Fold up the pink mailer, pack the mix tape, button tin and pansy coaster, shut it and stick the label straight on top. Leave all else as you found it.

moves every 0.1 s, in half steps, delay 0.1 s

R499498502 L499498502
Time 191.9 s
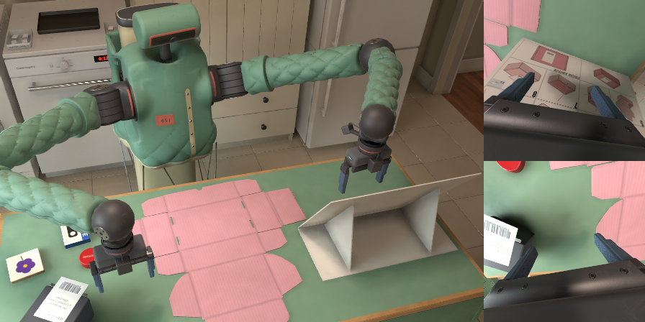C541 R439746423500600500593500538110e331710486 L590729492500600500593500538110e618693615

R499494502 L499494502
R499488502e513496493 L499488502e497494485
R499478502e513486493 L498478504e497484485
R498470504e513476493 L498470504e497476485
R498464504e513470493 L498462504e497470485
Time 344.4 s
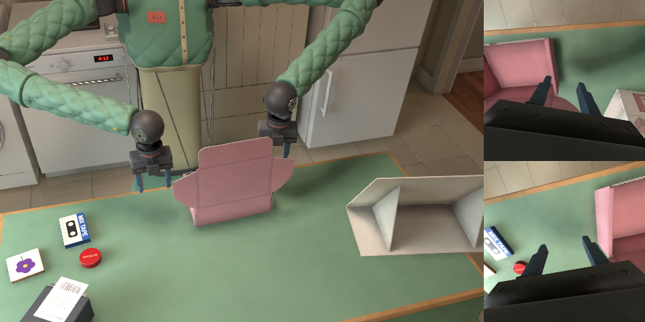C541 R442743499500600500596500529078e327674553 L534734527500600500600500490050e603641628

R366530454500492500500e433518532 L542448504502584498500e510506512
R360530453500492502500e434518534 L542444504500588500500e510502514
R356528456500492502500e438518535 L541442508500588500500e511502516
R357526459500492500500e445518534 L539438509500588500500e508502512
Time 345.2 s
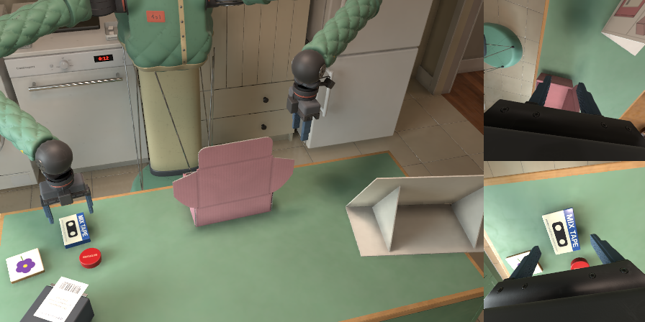C541 R388755482500600500592500539096e298678569 L550712529500600500530500405050e610640640

hold
hold
R499496504
R497496506 L499496506
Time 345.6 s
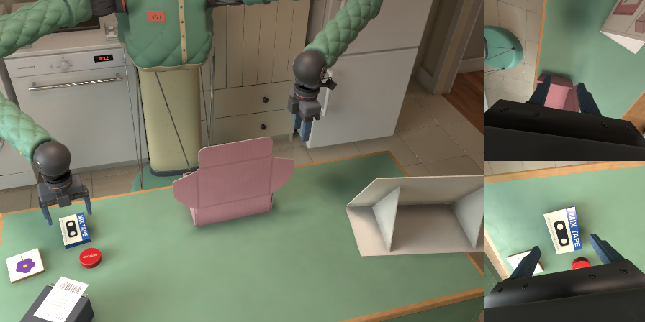C541 R388755481500600500592500539096e298678569 L550712528500600500530500404050e610640640

R497496506
L501498504
hold
hold
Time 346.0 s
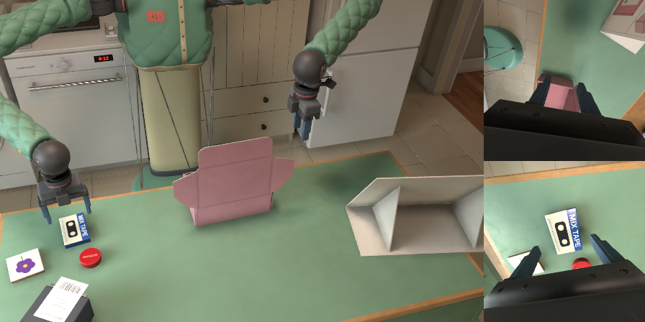C541 R388754482500600500592500539096e297678569 L550712529500600500530500405050e610640641

hold
R501536504
R503572505500498500500
R503576505
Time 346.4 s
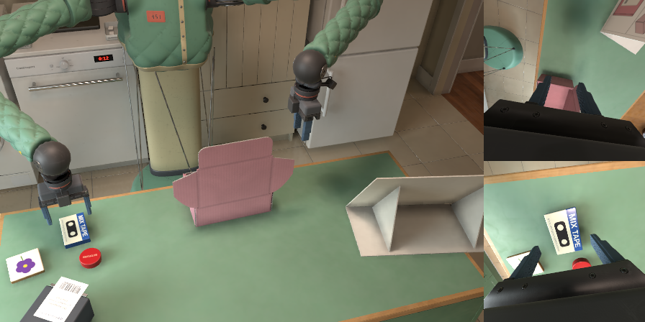C541 R388757482500600500592500539096e297680569 L550712529500600500530500405050e610640641

R502552502
R499528504
Re516504489
hold
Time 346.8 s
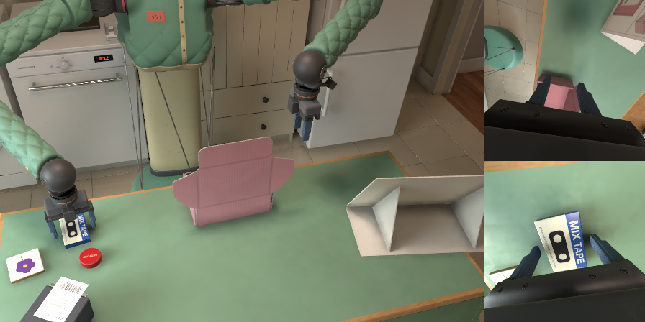C541 R388770482500600501592500540096e299686569 L550712529500600500530500405050e610640641

R500496502500500500494 L499496504
hold
R500498502500500500494
hold
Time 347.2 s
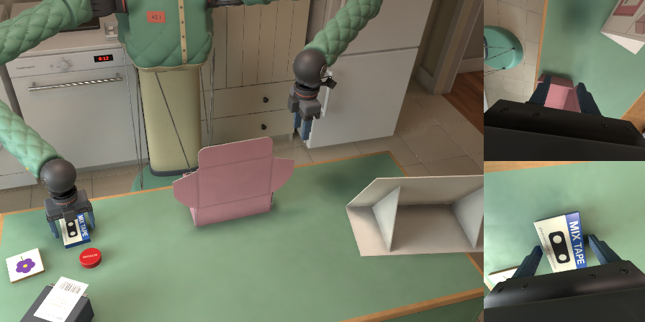C541 R388770482500600500592500540090e299685568 L550712529500600500530500405050e610640641

R500496502498500500494
hold
R500496502500500500494
hold
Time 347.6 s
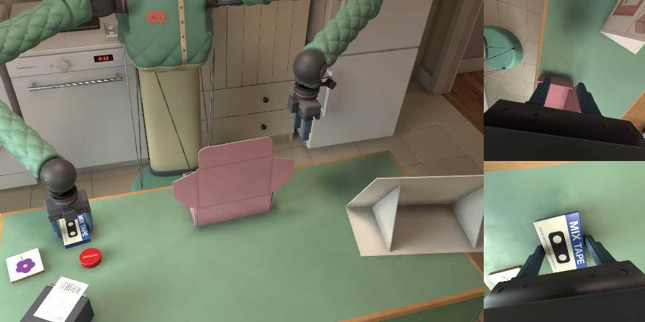C541 R388770482500600500592500540079e299685569 L550712529500600500530500405050e610640641

R500498502500500500494
hold
R500498502500500500494
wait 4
R504462503
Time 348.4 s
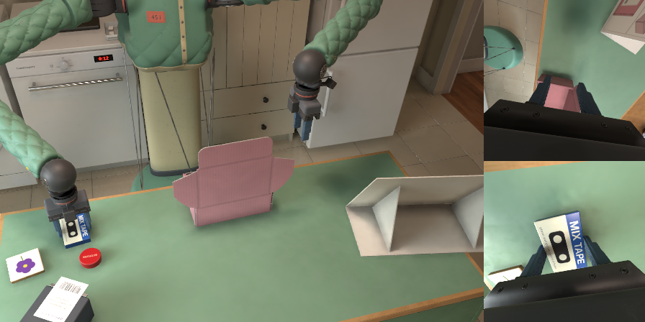C541 R388770482500600500592500540069e299685568 L550712529500600500530500405050e610640641

R513430507
R544420514500502500500
R574436526500504500500e544482470
R604444532500504502500e565482457
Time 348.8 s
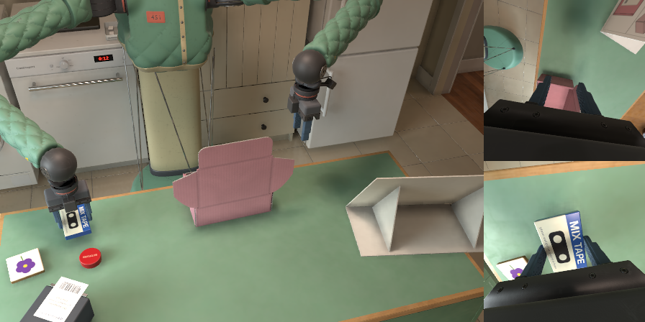C541 R392760483500600500592500540069e299681568 L550712529500600500530500405050e610640641

R617452536500506500500e574490455
R623458540500506500500e578492456
R623454539500506500500e586486455
R622456541500506500500e590496456
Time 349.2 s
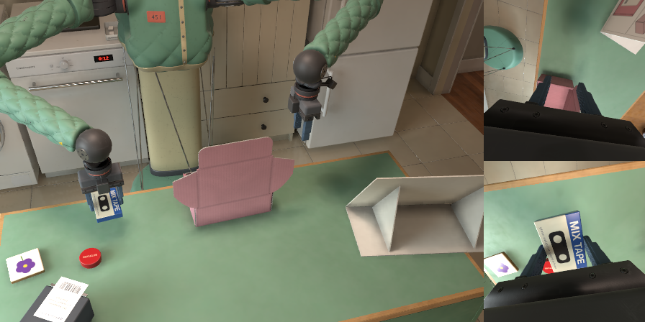C541 R416749490499600500593501536069e311677561 L550712529500600500530500405050e610640641

R621454539500506498500e596492457
R620472541500506498500e599498460
R627476538
R625494540
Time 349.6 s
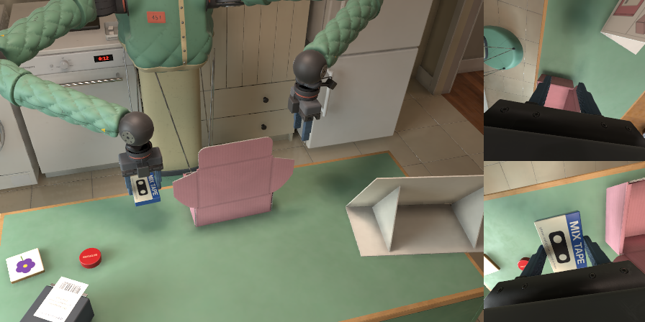C541 R443741499500600500595500532069e328673553 L550712529500600500530500405050e610640641

R629498541500500500500e616512469
R631500541e623506472
R631498541e628508477
R628500543e627514483
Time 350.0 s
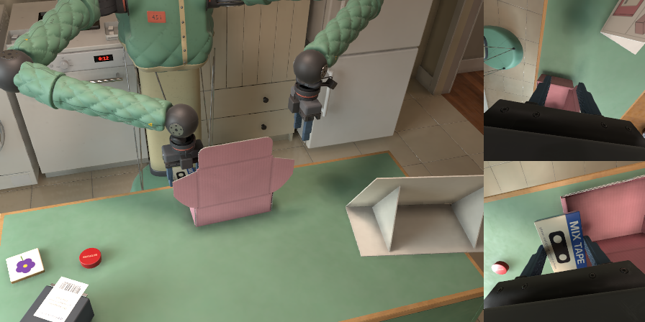C541 R471741507499600500595501531069e351673546 L550712529500600500530500405050e610640641

R627498540500502498500e628516490 Le491500482
R619500539e625516495
R609504537
R574524526
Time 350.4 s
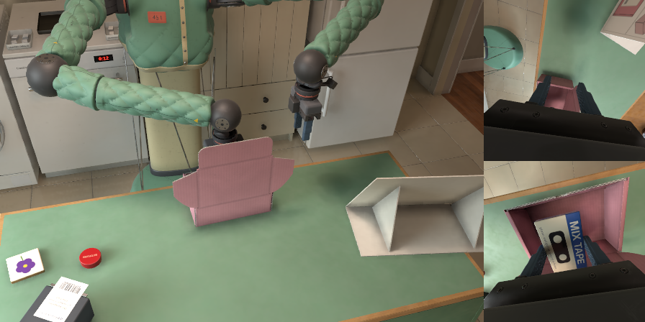C541 R498742515499600501595501530069e375674544 L550712529500600500530500405050e610639641

R536540513
R507558503
R496570501e522546504
R494576501e519548506
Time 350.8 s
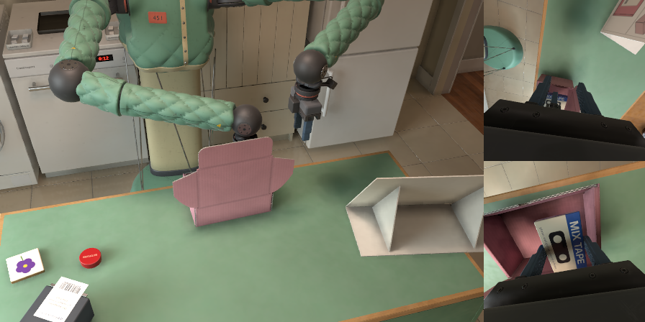C541 R509751518499600500595500530069e386680545 L550712529500600500530500405050e610640640

R496574501498500500500e521548506
R497562504e521546506
R500546502500500500513e521536506
R498524502
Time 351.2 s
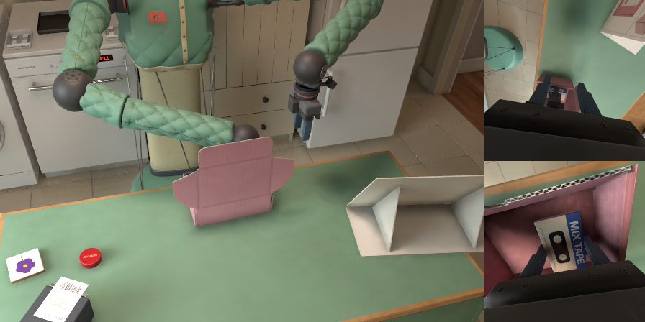C541 R509767518499600500595501530069e387688545 L550712529500600500530500405050e610639641

hold
hold
hold
hold
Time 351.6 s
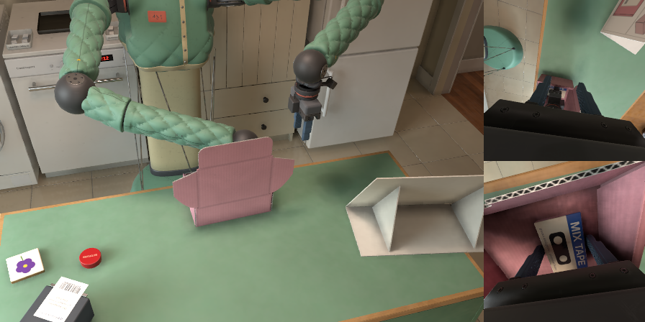C541 R509770518499600500595501530082e387690546 L550712529500600500530500405050e610639640

hold
hold
hold
R496496501
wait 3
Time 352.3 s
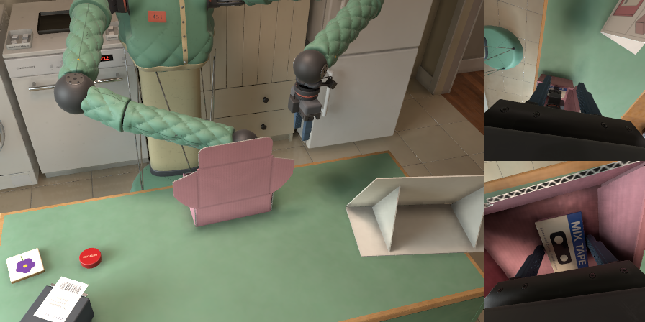C541 R509770518499600500595500530082e387690546 L550712529500600500530500405050e610639640

R498436502
R496378501e503444494
R480366496498500500500
R459392492
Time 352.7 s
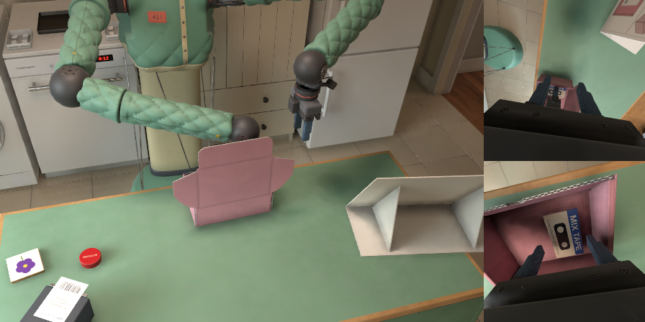C541 R508754518500600500595500530082e385683545 L550713529500600500530500405050e610639640

R424432480
R394464470e421488499
R373490462e404498504
R363496460e397502509
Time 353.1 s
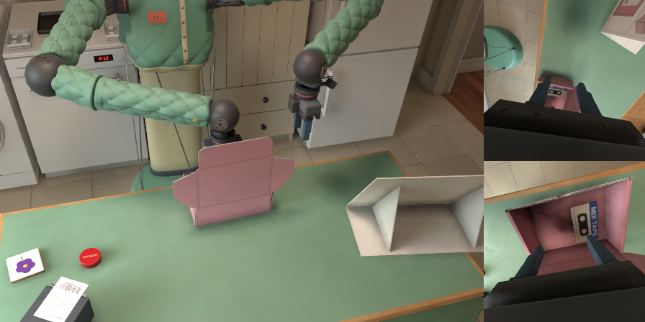C541 R491742513500600499595501530082e371675544 L550713529500600500530500405050e610640640

R360496463e398504513
R358498463e401512518
R367500459e408510521
R369502451e421508522
